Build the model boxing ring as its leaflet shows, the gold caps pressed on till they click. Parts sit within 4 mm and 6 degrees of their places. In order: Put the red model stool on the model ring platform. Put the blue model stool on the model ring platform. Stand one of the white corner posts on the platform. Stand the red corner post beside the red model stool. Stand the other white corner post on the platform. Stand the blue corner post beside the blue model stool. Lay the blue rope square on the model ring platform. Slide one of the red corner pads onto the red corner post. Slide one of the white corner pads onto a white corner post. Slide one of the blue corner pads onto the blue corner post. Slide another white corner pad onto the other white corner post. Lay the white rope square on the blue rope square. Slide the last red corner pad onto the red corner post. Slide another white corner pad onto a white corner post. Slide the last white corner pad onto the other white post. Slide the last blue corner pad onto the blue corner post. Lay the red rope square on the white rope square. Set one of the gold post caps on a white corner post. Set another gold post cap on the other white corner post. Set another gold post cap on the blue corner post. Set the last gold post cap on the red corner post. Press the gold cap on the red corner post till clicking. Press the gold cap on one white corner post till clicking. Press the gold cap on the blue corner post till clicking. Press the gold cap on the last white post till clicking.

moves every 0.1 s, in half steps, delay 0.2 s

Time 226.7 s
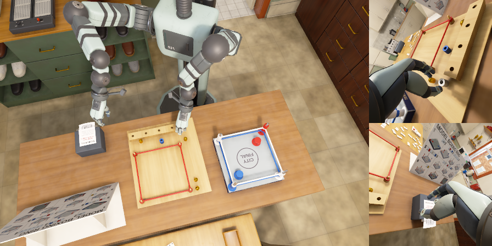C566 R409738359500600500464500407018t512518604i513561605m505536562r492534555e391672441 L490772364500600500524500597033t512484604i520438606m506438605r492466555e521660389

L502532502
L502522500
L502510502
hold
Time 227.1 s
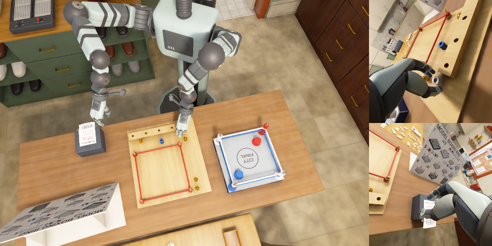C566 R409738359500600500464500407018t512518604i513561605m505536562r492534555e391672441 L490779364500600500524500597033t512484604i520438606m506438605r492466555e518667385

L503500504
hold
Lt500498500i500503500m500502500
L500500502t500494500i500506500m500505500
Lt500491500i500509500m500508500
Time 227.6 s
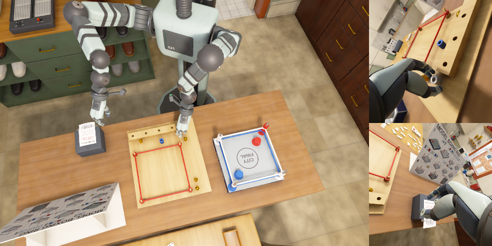C566 R409738359500600500464500407018t512518604i513561605m505536562r492534555e391672441 L490779364500600500524500597033t512484604i520438606m506438605r492466555e518667385

Lt500489500i500506500m500508500
Lt500496500i500506500
Lt500497500i500505500m500505500
L500498502t501498499i500503499m500501499
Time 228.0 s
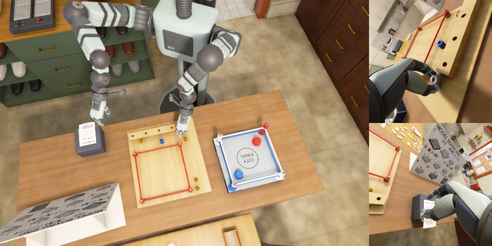C566 R409738359500600500464500407018t512518604i513561605m505536562r492534555e391672441 L490779364500600500524500597018t512476604i520445606m506445605r492466555e517667385

Lt501492498i499504499m499502499r500500499
Lt502488496i499505498m499503498r500500497
hold
Lt501492498
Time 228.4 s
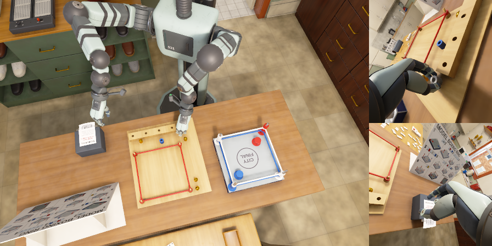C566 R409738359500600500464500407018t512518604i513561605m505536562r492534555e391672441 L490779364500600500524500597015t512475604i520447606m505448605r492466555e517667385

L502488502t500494498r500500498
L504474499r500500498
L510458490r500500498
L522448477
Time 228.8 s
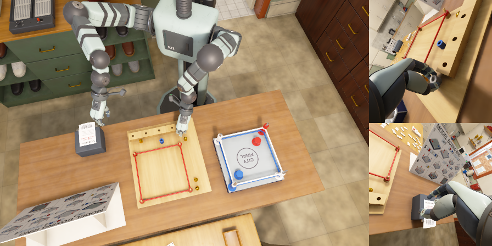C566 R409738359500600500464500407018t512518604i513561605m505536562r492534555e391672441 L490778364500600500524500597014t513474604i520447606m505448605r492466552e519665386

L538452456t501492498r500500498
L552462439
L564468427e610496489
L569468424500502500500e611502493
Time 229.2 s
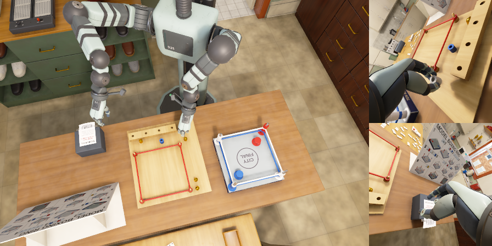C566 R409738360500600500464500407018t512518604i513561605m505536562r492534555e391672441 L495768357500600500524500597014t512474604i520447605m505448605r492466549e534659387

L575466425r500499499e604506503
L578466428e594508511
L581468432498502498500
L581466436
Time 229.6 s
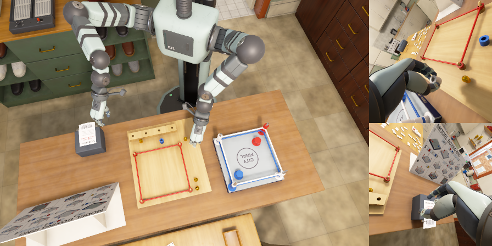C566 R410738359500600500464500407018t512518604i513561605m505536562r492534555e391672441 L510762341499600501525500597014t512474604i520447605m505448605r492466548e557659388

L584466439500502500500i499506498r500499499
L587466443500502500500
L592468446500504500500
L593468452
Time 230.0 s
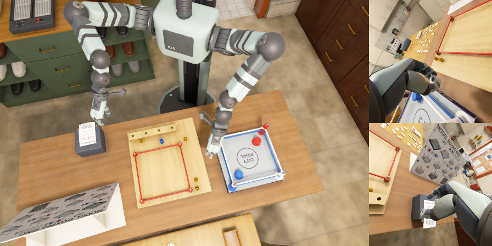C566 R410738359500600500464500407018t512518604i513561605m505536562r492534555e391672441 L525756329499600500526500597014t512474604i520447605m505448605r492465548e568660391

L595466455500502498500t501491498
L596466459500502498500t501490497i499506498m500504499
L597466463t501491498e537518511
L600468469498502500500t501490497e534520510
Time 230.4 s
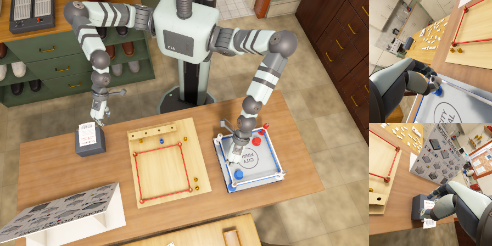C566 R410738359500600500464500407018t512518604i513561605m505536562r492534555e391672441 L544749318499600500528500596014t512474604i520448605m505448605r492464547e579663395

L603468474t501489497i499507498e526516509
L604468478500502498500e519516505
L603468483e516516501
L601470487500502500500i498507498
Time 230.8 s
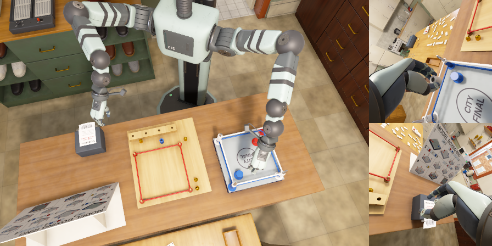C566 R410738359500600500464500407018t512518604i513561605m505536562r492534555e391672441 L568742310499600500530501595013t512474604i520448605m505448605r492464547e587667399

L596476490500502500500
L586488494
L575510498
L562528503t501493498i499505498m501503499
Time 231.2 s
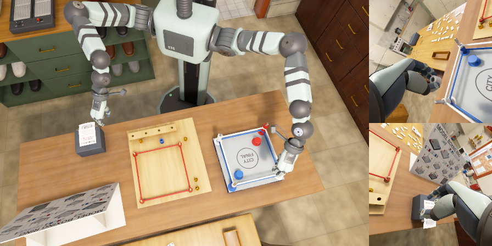C566 R410738359500600500464500407018t512518604i513561605m505536562r492534555e391672441 L587737307499600500531500595013t512474604i520448605m505448605r492464547e590670399

L541532502
L523524504
Lm500502499
L501502504
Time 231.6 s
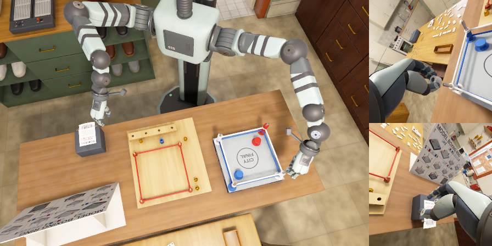C566 R410738359499600500464500407018t512518604i513561605m505536562r492534555e391672441 L601742306499600500531500595014t512474604i520448605m506448605r492464547e593676397

hold
hold
hold
hold
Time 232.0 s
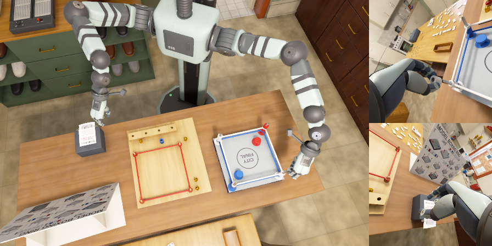C566 R410738359500600500464500407018t512518604i513561605m505536562r492534555e391672441 L602743307500600500531500595014t512474604i520448605m505448605r492464547e593677397

L497496505
L495496505500502500500
hold
hold
hold
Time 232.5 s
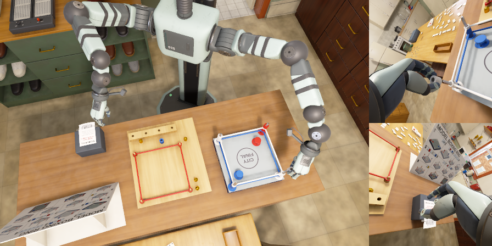C566 R410738359500600500464500407018t512518604i513561605m505536562r492534555e391672441 L601743307499600500532500595014t512474604i520448605m505448605r492464547e593677397

L495502505498500498500
L491508506496500499500
L493512505
L497516505
L499520504
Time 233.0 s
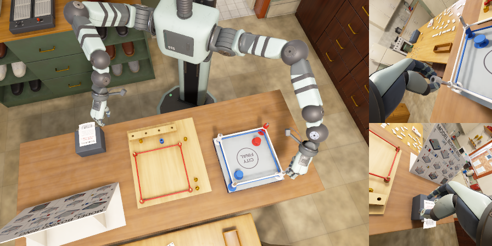C566 R410738359500600500464500407018t512518604i513561605m505536562r492534555e391672441 L600744307500600498532501595014t512474604i520448605m505448605r492464547e594677398

L498522502
L498524502
L499528504
L499530504
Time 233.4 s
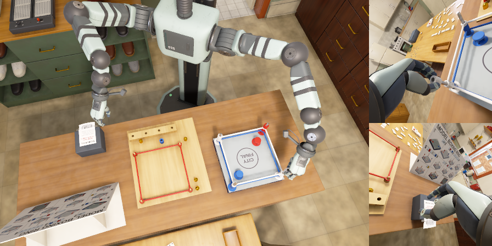C566 R410738359500600500464500407018t512518604i513561605m505536562r492534555e391672441 L600749307500600499532501595014t512474604i520448605m505448605r492464547e594678397

L499528504t502492498i499505499m500503499
L498520502
L499512504
L499504504
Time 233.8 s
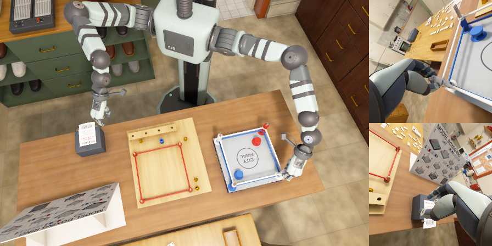C566 R410738359500600500464500407018t512518604i513561605m505536562r492534555e391672441 L600756307500600499532501595014t512474604i520448605m505448605r492464547e595682396

hold
hold
L498498502t501494499i499504499m500502499
Lt500498500i500501500m500501500
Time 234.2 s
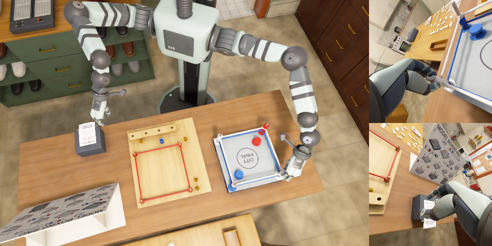C566 R410738359500600500464500407018t512518604i513561605m505536562r492534555e391672441 L600757307500600498532502595014t513474604i520448605m505448605r492464547e595682396

Lt500501500i500499500m500499500
hold
Lt500501500i500499500m500499500
Li500499500m500498500
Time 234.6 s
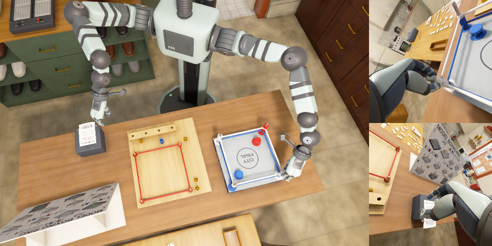C566 R410738359500600500464500407018t512518604i513561605m505536562r492534555e391672441 L600757307500600498532502595017t512476604i520446606m505447605r492464547e595683396

L499496504t500503500i500497500m500496500
L499492504t500507500i500493500m500492500r500501502
L499482504t500507500i500492500m500492500r500501504
L499470504r500502505
L494450503r500501505
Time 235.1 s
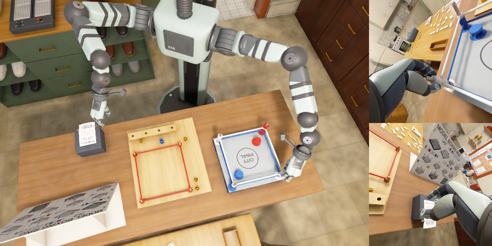C566 R410738359500600500464500407018t512518604i513561605m505536562r492534555e391672441 L600757307500600499532501595023t512479604i520444606m505444605r492465547e595682396

L489434504r500501505
L472432503500502498500
L454444505500504498500
L434468506500508500500
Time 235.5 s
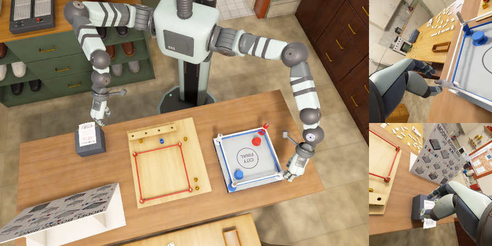C566 R410738359500600500464500407018t512518604i513561605m505536562r492534555e391672441 L599746307500600498532502595034t512484604i520438606m505438605r492467554e593675398

L420488509500510500500
L407508512500512500500e487488496
L395518514500516500500e486494490
L389524517500518502500
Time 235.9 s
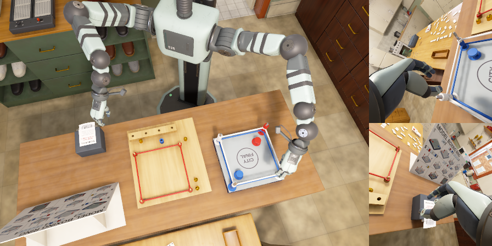C566 R410738359500600500464500407018t512518604i513561605m505536562r492534555e391672441 L587740308501600498537501593034t512484604i520438606m505438605r492467555e590671399

L390522519500520502500
L390522523500520500500
L393524524500522500500
L393524526500522500500
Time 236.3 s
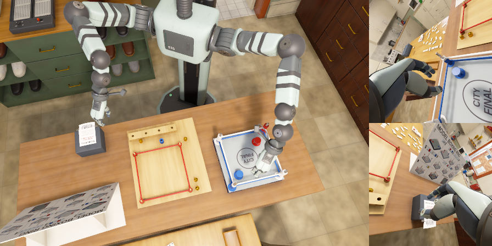C566 R410738359500600500464500407018t512518604i513561605m505536562r492534555e391672441 L565745310500600499548501588034t512484604i520437606m505438605r492467555e587669397

L393524528500524500500
L392522533500524500500
L395522534500524502500
L395522536500524502500e461506469
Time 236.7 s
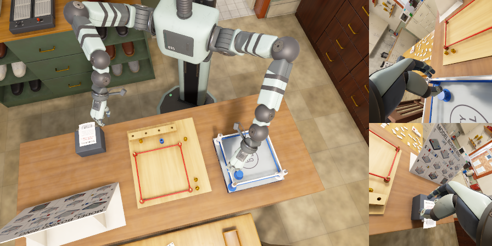C566 R410738359500600500464500407018t512518604i513561605m505536562r492534555e391672441 L542751315500600499562501579034t512484604i520437606m505438605r492467555e580667392

L397524538500524500500
L398524542500524500500
L398524544500524500500
L399524546500522500500
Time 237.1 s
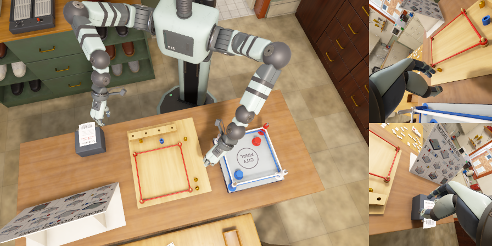C566 R410738359500600500464500407018t512518604i513561605m505536562r492534555e391671441 L520756322500600499574500567034t512484604i520437606m505438605r492467555e572667386

L399524548500522500500
L401524549500520502500
L404524551500518502500
L406524554500518500500
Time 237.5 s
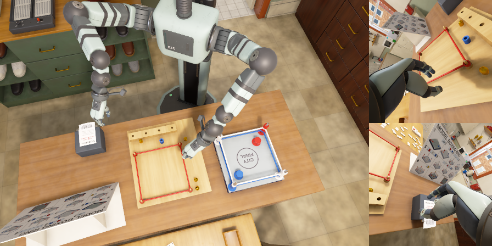C566 R410738359500600500464500407018t512518604i513561605m505536562r492534555e391671441 L496762332500600499586500552034t512484604i520437606m505438605r492467555e556668380

L407522556500516500500
L414520553500514500500e439518487
L427518546500510500500
L449514534500506502500
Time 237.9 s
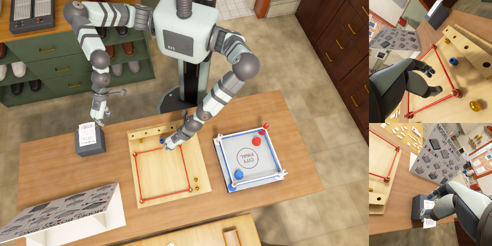C566 R410738359500600500464500407018t512518604i513561605m505536562r492534555e391671441 L478767342500600500591500542034t512484604i520437606m505438605r492467555e545669378

L470508524500504502500
L486502513
hold
hold
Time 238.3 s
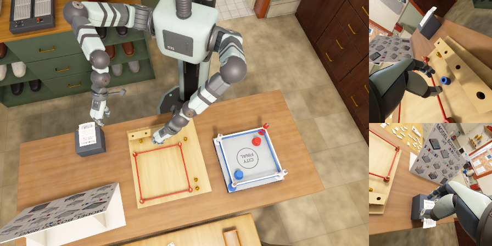C566 R409738359500600500464500407018t512518604i513561605m505536562r492534555e391671441 L466770349500600500593500537034t512484604i520437606m505438605r492467555e537672376

hold
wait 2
L506498499
hold
hold
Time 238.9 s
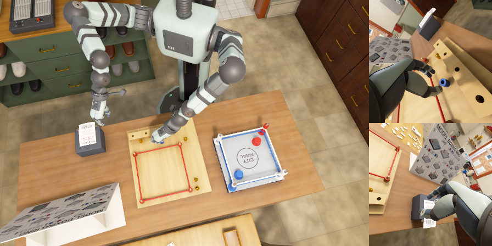C566 R409738359500600500464500407018t512518604i513561605m505536562r492534555e391671441 L466770349500600500593500537034t512484604i520437606m505438605r492467555e536672376

hold
L499510504
L498522509498500500500
L500528508
